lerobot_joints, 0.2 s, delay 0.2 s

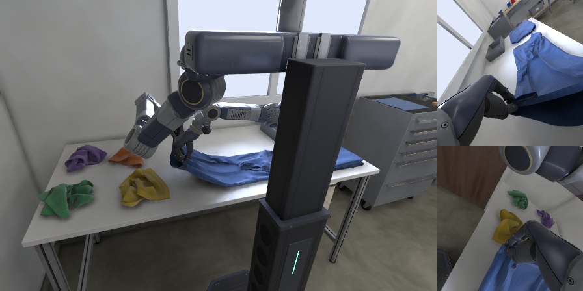R joints -11 50 -76 85 43 -64 10, 310 216 979, -1 -5 -100, 19 98 -5, 0, tips 15 44 124, 22 50 126, 5 53 126, -12 47 122, -28 49 109. L joints 45 48 -57 66 80 -83 -74, 529 200 979, 2 -10 -100, -18 98 -10, 0, tips 16 -37 125, 22 -52 126, 8 -50 125, -13 -47 122, -27 -49 109. Torso joints 716. Base. Camera -528 396 1491, 83 -32 -46, -35 -94 4
{"right_j1.pos": -10.8, "right_j2.pos": 50.3, "right_j3.pos": -76.2, "right_j4.pos": 85.1, "right_j5.pos": 43.1, "right_j6.pos": -63.5, "right_j7.pos": 10.1, "right_grip.pos": 0, "right_thumb_x.pos": 15.0, "right_thumb_y.pos": 43.6, "right_thumb_z.pos": 123.5, "right_index_x.pos": 22.1, "right_index_y.pos": 50.4, "right_index_z.pos": 125.7, "right_middle_x.pos": 4.5, "right_middle_y.pos": 53.3, "right_middle_z.pos": 126.0, "right_ring_x.pos": -12.5, "right_ring_y.pos": 47.0, "right_ring_z.pos": 121.5, "right_little_x.pos": -27.6, "right_little_y.pos": 49.1, "right_little_z.pos": 109.3, "left_j1.pos": 44.7, "left_j2.pos": 48.4, "left_j3.pos": -56.9, "left_j4.pos": 66.1, "left_j5.pos": 79.8, "left_j6.pos": -83.4, "left_j7.pos": -74.0, "left_grip.pos": 0, "left_thumb_x.pos": 15.9, "left_thumb_y.pos": -37.0, "left_thumb_z.pos": 125.4, "left_index_x.pos": 21.6, "left_index_y.pos": -51.6, "left_index_z.pos": 126.1, "left_middle_x.pos": 8.1, "left_middle_y.pos": -49.9, "left_middle_z.pos": 125.0, "left_ring_x.pos": -12.6, "left_ring_y.pos": -47.2, "left_ring_z.pos": 122.0, "left_little_x.pos": -27.1, "left_little_y.pos": -49.2, "left_little_z.pos": 109.2, "t1.pos": 715.8, "forward.pos": 0.0, "left.pos": 0.0, "turn_left.pos": 0.0}

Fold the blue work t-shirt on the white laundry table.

{"right_j1.pos": -10.7, "right_j2.pos": 49.8, "right_j3.pos": -76.5, "right_j4.pos": 84.8, "right_j5.pos": 42.8, "right_j6.pos": -62.9, "right_j7.pos": 9.9, "right_grip.pos": 0, "right_thumb_x.pos": 21.5, "right_thumb_y.pos": 83.6, "right_thumb_z.pos": 97.4, "right_index_x.pos": 17.8, "right_index_y.pos": 25.6, "right_index_z.pos": 112.9, "right_middle_x.pos": 4.9, "right_middle_y.pos": 39.0, "right_middle_z.pos": 118.4, "right_ring_x.pos": -12.3, "right_ring_y.pos": 46.9, "right_ring_z.pos": 121.1, "right_little_x.pos": -27.9, "right_little_y.pos": 48.6, "right_little_z.pos": 109.3, "left_j1.pos": 44.7, "left_j2.pos": 48.1, "left_j3.pos": -57.1, "left_j4.pos": 65.7, "left_j5.pos": 79.7, "left_j6.pos": -83.1, "left_j7.pos": -74.5, "left_grip.pos": 0, "left_thumb_x.pos": 22.1, "left_thumb_y.pos": -84.2, "left_thumb_z.pos": 97.0, "left_index_x.pos": 18.1, "left_index_y.pos": -24.9, "left_index_z.pos": 112.1, "left_middle_x.pos": 4.8, "left_middle_y.pos": -38.6, "left_middle_z.pos": 118.5, "left_ring_x.pos": -12.5, "left_ring_y.pos": -47.9, "left_ring_z.pos": 121.8, "left_little_x.pos": -27.0, "left_little_y.pos": -49.2, "left_little_z.pos": 109.2, "t1.pos": 722.4, "forward.pos": -0.1, "left.pos": 0.1, "turn_left.pos": 0.0}
